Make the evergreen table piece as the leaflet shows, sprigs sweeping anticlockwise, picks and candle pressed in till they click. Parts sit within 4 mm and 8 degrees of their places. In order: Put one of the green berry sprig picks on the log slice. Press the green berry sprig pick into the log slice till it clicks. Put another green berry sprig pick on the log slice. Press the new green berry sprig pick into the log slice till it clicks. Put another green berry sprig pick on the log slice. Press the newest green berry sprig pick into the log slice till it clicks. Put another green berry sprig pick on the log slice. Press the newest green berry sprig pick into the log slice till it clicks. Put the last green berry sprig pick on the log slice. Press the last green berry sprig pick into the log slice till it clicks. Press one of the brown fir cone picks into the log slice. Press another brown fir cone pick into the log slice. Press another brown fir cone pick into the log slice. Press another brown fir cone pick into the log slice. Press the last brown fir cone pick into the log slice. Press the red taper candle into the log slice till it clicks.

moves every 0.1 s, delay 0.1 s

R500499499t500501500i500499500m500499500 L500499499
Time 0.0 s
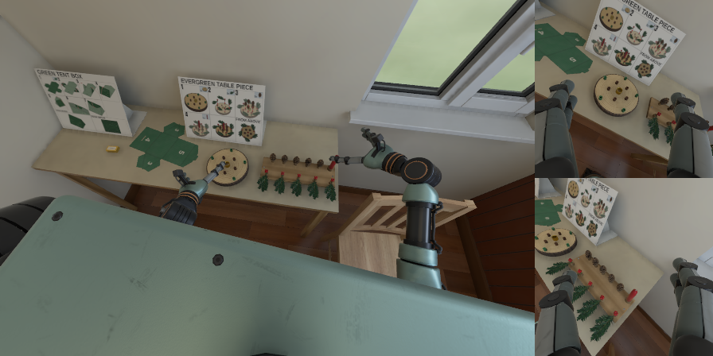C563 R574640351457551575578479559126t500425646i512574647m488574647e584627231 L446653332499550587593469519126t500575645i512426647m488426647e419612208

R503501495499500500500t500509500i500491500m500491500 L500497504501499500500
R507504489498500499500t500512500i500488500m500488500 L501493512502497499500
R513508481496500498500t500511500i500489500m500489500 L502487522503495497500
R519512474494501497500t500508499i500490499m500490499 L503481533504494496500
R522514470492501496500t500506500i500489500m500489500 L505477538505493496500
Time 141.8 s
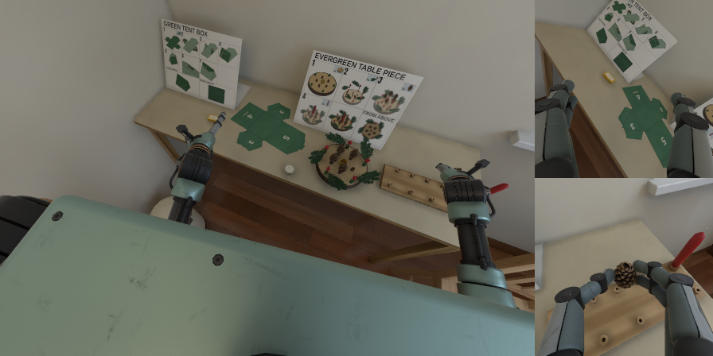C563 R662651331559555559572497431025t500480646i512520646m488524647e607616221 L450632363487538592583453531126t500575645i512426647m488426647e436628235

R467499507500481500500i500486495
R467499506500481500500t500514495i500490497m500487497
R468499506501482500500
R469499506501482500500
R469498506500481500500
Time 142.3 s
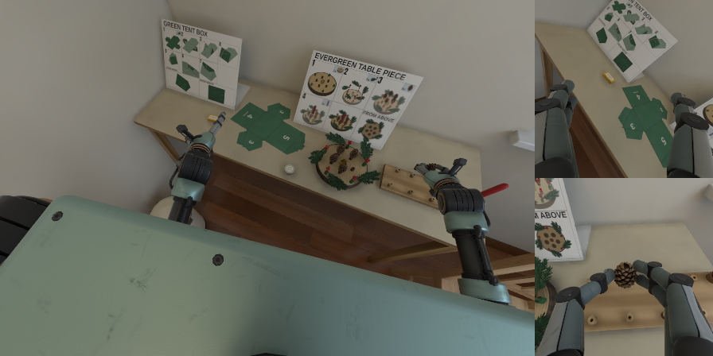C563 R643651336535555576592497460025t500480646i512520646m488524647e607616214 L450632364487538592583453531126t500575645i512426647m488426647e436628235

R469498506500481501500
R469499506500481501500i500489496m500486496
R468499506500481500500
R467499507500481500500t500517493i500488495m500485495
R466499507500481500500t500514495i500490496m500487496
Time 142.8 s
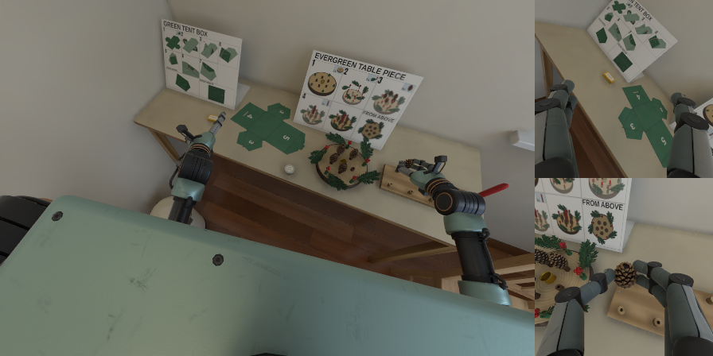C563 R626651339506555583600497495025t500480646i512520646m488524647e607615213 L450632364487538592583453531126t500575645i512426647m488426647e436628235

R465499507500481500500
R463498508500481500500i500490497
R460498509500481500500
R459499509500482500500
R461500509500484500500
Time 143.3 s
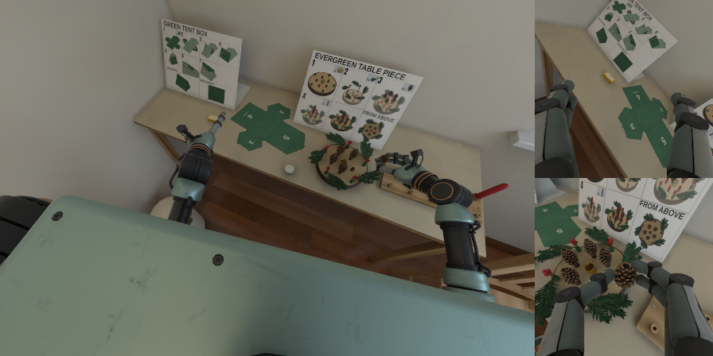C563 R605651344477555580596497529025t500480646i512520646m488524647e602619219 L450632364487538592583453531126t500575645i512426647m488426647e436628235

R466502508500488500500
R474509505500493500500
R483515502500497500500
R491518500
R497518499
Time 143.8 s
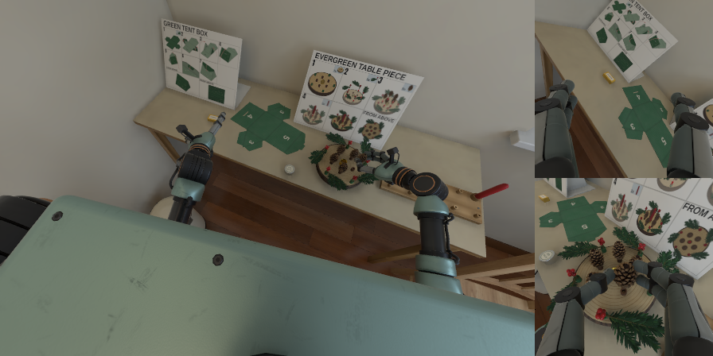C563 R590656347465555576590497544025t500480646i512520646m488524647e592624226 L450632363487538592583453531126t500575645i512426647m488426647e436628235

R500510499
R500503499
hold
hold
R499502499498500499500
R499505498497500498500
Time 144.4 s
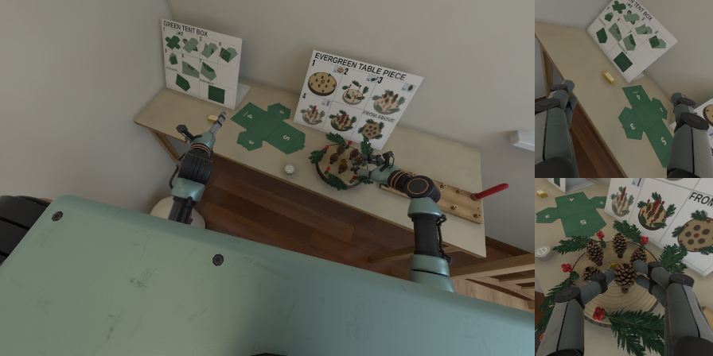C563 R590660347465555576590497544025t500480646i512520646m488524647e590625226 L450632363487538592583453531126t500575645i512426647m488426647e436628235

R499506499498500499500
R500506499
R500505499
R499505499
hold
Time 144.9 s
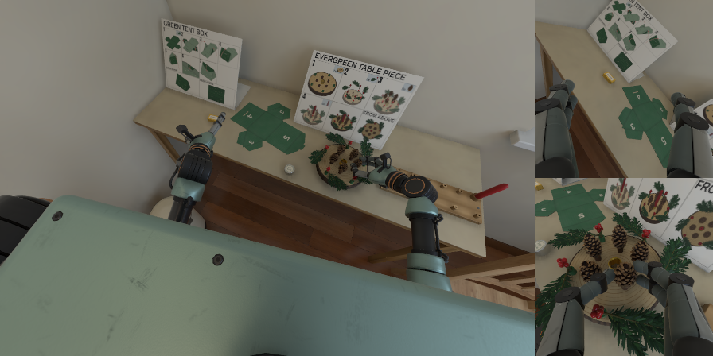C563 R590664347466558574590497544025t500480646i512520646m488524647e589625227 L450632363487538592583453531126t500575645i512426647m488426647e436628235

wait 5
R499499499
hold
hold
R499501499t500520492i500485495m500482494
R499503500t500524489i500482493m500479492
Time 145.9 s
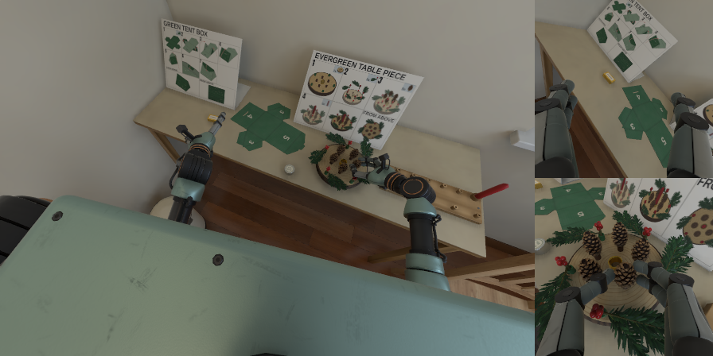C563 R590665347466558574590497544025t500480646i512520646m488524647e588625227 L450632363487538592583453531126t500575645i512426647m488426647e436628235

R499505500m500478492
R499505499t500527487i500479492m500476491
R500507499t500525488i500481492m500477492
R500510499t500528486i500478491m500475490
R500512498t500531484i500476489m500472489
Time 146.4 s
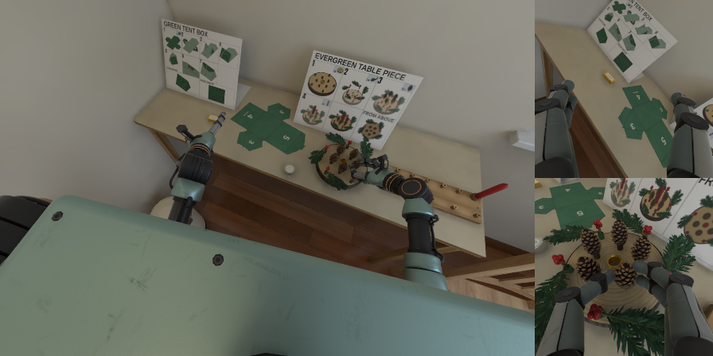C563 R590666348466557575590496544024t500480645i512519646m488524647e588626229 L450632364488538592583453531126t500575645i512426647m488426647e436628236

R500514498t500532483i500474489m500471489
R500514498t500533482i500475490m500472489
hold
hold
R501506498
R501499497t500525488i500481493m500478493
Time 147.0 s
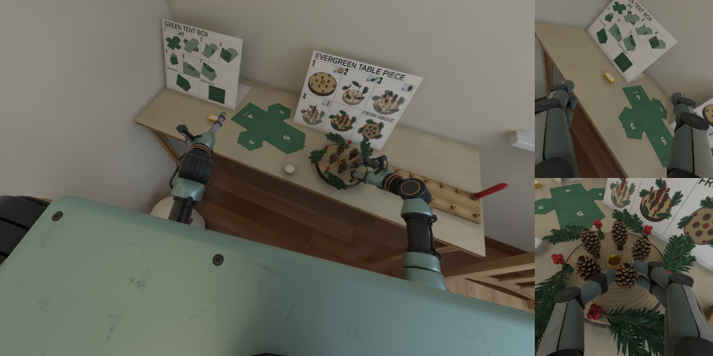C563 R590667349466556575590496544023t500481645i512520646m488524646e588626230 L450632364488538592583453531126t500575645i512426647m488426647e436628237

R500498498t500509497i500493498m500492498
R500498498t500499500i500501500m500501500
Rt500498500i500502500m500502500
Rt500498500i500503500m500503500
Rt500497500i500504500m500503500
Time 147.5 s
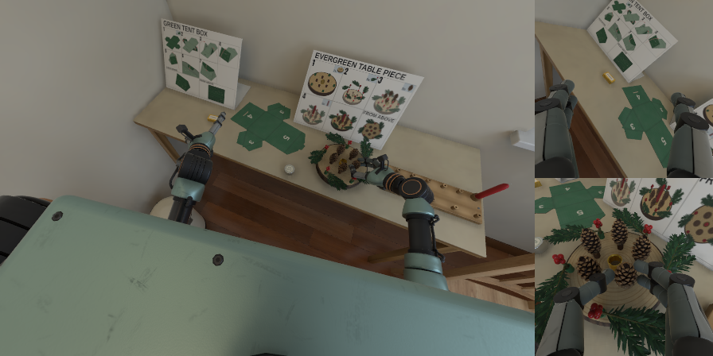C563 R590666347466558574590497544028t500479645i512522646m488526647e588626228 L450632363487538592583453531126t500575645i512426647m488426647e436628235

Rt500494500i500504500m500503500
Rm500501500
Ri500502500m500499500
Rm500498500
hold
